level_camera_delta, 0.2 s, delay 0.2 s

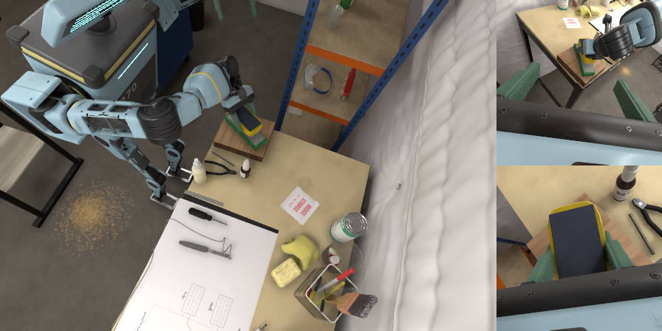R 48 824 572, 40 79 -46, -75 0 -66, 63. L 1 609 866, 27 49 -83, -94 -4 -33, 110. Camera 936, 6 90 43, 100 -6 0

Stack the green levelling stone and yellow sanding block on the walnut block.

R501522500500500500497 L500500500
